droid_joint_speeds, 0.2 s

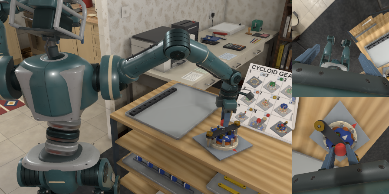R joints 35 137 -91 93 -45 54 29, 35 -678 114, -1 0 -100, -100 -1 1, 31. L joints 137 19 -96 93 -45 97 -106, 351 28 372, 0 0 -100, 0 -100 0, 110. Torso joints 357. Base. Camera -986 -373 780, 88 2 -47, 2 -100 -1

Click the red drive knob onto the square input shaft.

[0.01, -0.08, -0.05, -0.03, -0.01, -0.06, 0.01, 1.00, 0.00, 0.00, 0.00, 0.00, 0.00, 0.00, 0.00, 0.00, 0.000, 0.000, 0.000, 0.00]
